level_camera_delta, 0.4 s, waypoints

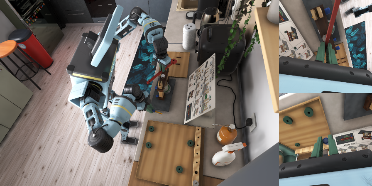R -88 950 535, 40 91 -13, 30 1 96, 16. L 7 879 797, 0 100 -1, -66 1 75, 7. Base. Camera 2028, -14 81 57, 99 17 0

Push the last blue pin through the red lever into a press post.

R500500500500500500484 L500497493501547500493 B500500500
